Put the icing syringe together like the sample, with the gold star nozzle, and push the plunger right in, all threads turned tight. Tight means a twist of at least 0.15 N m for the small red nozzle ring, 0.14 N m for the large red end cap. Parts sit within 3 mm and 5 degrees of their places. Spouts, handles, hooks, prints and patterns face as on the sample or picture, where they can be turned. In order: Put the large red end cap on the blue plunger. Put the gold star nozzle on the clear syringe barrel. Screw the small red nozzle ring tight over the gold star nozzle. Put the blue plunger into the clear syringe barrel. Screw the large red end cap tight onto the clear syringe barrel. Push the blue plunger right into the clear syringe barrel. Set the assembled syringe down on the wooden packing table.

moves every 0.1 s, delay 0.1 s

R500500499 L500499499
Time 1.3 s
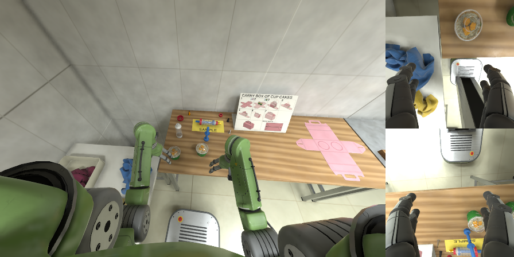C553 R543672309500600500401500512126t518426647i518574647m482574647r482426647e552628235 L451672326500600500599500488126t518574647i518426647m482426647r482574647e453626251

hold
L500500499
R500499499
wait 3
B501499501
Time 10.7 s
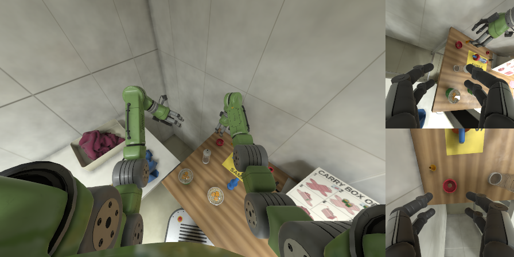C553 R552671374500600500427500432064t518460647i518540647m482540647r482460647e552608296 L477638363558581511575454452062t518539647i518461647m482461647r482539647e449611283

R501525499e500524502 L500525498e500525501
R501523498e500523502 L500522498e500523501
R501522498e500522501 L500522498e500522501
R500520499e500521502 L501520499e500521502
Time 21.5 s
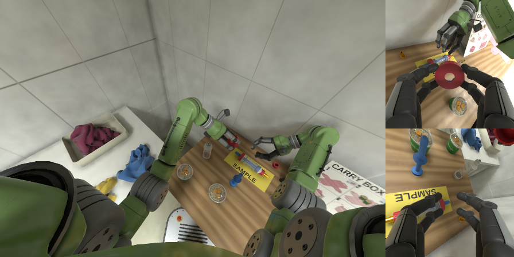C553 R586651326434575511454449573027t518478646i518521647m482521646r482478647e575607262 L547624323571569487518464409041t519528646i518471646m482472646r482528646e465617272

R552525483496496464500e493518496 L522518460514511536500e538478494
R552525484496496464500e492521495 L519523460512512536500
R550525484496496467500e492524495 L516525459509511534500
R547524484496497473500 L514525460507510529500
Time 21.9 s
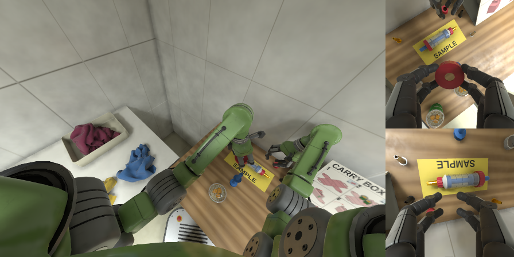C553 R610662319478598503433482572027t518478646i518521647m482521646r482478647e573613260 L555633307525597495515491402041t519528646i518471646m482472646r482528646e481607270

R538518487498498482500 L511520468505507519500
R526512492499499491500 L507515478502504509500
R513507496500500496500 L502508488500501503500
hold
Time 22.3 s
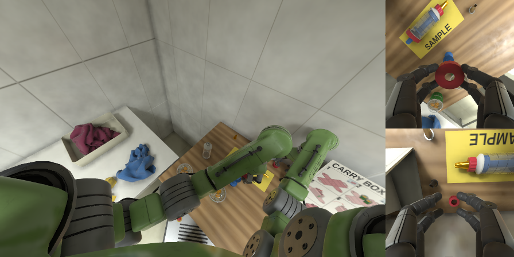C553 R624669314499600500429499570027t518478646i518521647m482521646r482478647e572621259 L558641295500600500508500400041t519528646i518471646m482472646r482528646e490602265

L498500499
R498499499
hold
hold
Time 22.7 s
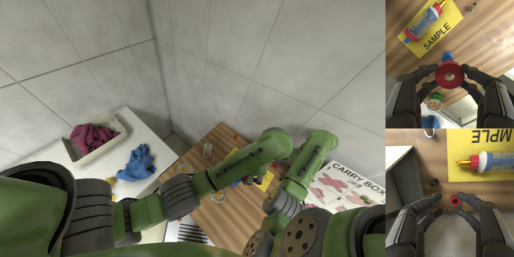C553 R625670314500600500429500570027t518478646i518521647m482521646r482478647e573621259 L558641295500600500508500400041t519528646i518471646m482472646r482528646e491602265

hold
hold
R498499500 L498499499
R497499500 L497499499
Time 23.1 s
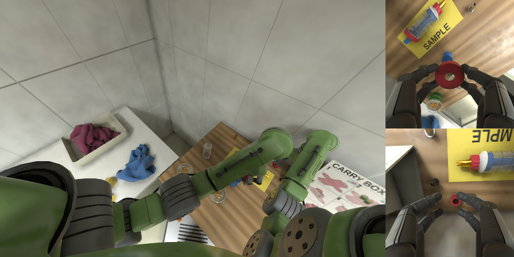C553 R625670314500600500429500570027t518478646i518521647m482521646r482478647e573622259 L558641295500600500508500400041t519528646i518471646m482472646r482528646e491602265

hold
hold
hold
L498507502
L497516504
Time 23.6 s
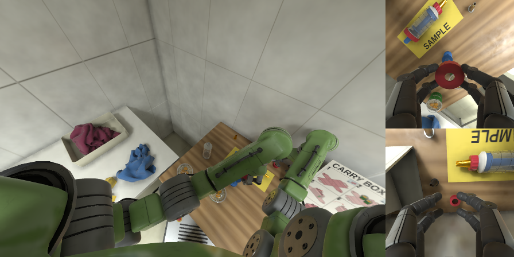C553 R625670314500600500429500570027t518478646i518521647m482521646r482478647e573622259 L558641295500600500508500400041t519528646i518471646m482472646r482528646e491602265

L496526505e497513500
L497532503501500500500
L498535501
L499535500i501525491m501525491r501475491
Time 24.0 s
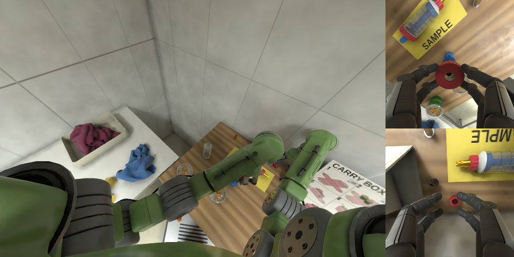C553 R625670314500600500429500570027t518478646i518521647m482521646r482478647e573622259 L557651297500600500508500400041t519528646i518471646m482472646r482528646e489607265

L499532499i501525491m501525491r501475491
L498528499i501525491m501525491r501475491
L498520499i501526491m501526491r501475491
L499513499i501526491m501526491r501474491
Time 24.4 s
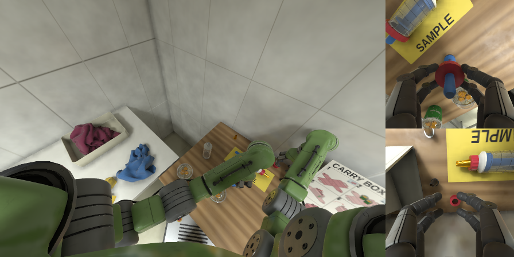C553 R625670314500600500429500570027t518478646i518521647m482521646r482478647e573622259 L557665297500600500508500400041t519528646i518471646m482472646r482528646e488615264

L499506499i501526491m501526491r501474491
Li501526491m501526491r501474491
Li501526491m501526491r501474491
Li501526492m501526491r501474491
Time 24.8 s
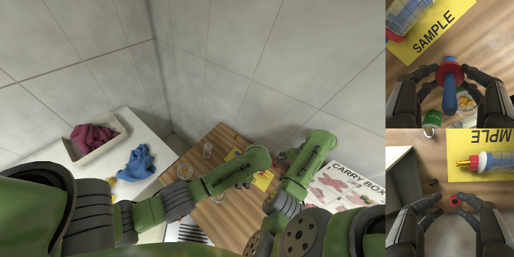C553 R625670314500600500429500570027t518478646i518521647m482521646r482478647e573622259 L557668297500600500508500400041t519528646i518471646m482472646r482528646e488617264

Lt499488497i501520495m501520494r501480494
L499499500500501500500t500496499i500507499m500507499r500493499
Lt500501500i500499500m500499500r500501500
L499499499500501500500t500501500m500499500r500501500
L499498499t500501500i500499500m500499500r500501500
L499489499t500502500i500499500m500498500r500501500
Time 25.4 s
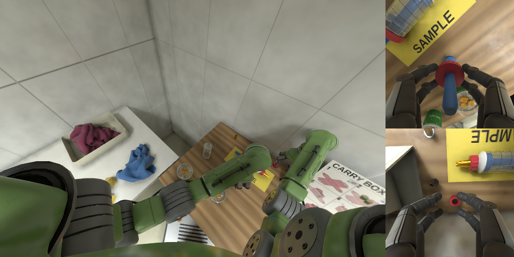C553 R625670314500600500429500570027t518478646i518521647m482521646r482478647e573622259 L557668297500600500507500400046t519531646i518469646m482470646r482531646e488616264

R499497499 L499477499t500506500i500495500m500494500r500506500
R499490500 L499461499t500509500i500491500m500491500r500509500
R497483501 L499449499500500499500t500502500i500497500m500497500r500503500
R489480509 L498444499499501495500t500504500i500494500m500495500r500505500e500477503
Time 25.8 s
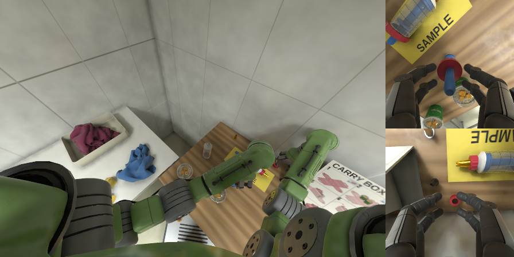C553 R625668314500600500429500570027t518478646i518521647m482521646r482478647e573621259 L557660297500600500507500400056t519536646i518464646m482465646r482536646e488612264

R480482518 L496448501497502490500t499504500m500495500r500505500
R470487529 L486460509496503486500i500496500
R462492537e496494509 L474473519496503483500e471509504
R459495542 L461485530495504478500t500501500
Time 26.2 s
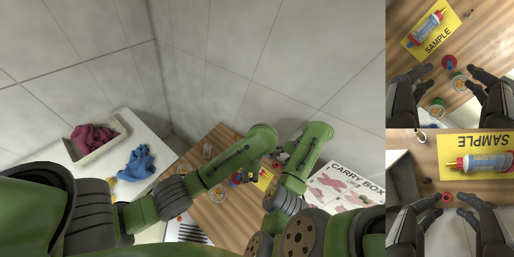C553 R617662322500600500429500570027t518478646i518521647m482521646r482478647e571617262 L555640299513599497504497400066t518541646i518459646m482459646r482541646e484606266

R458498543 L451493537495506474500
R458498543500500500500 L446497541495506472500
R458500541 L446501541496505471500
R459499541e491496528 L447502541496504471500e481510500
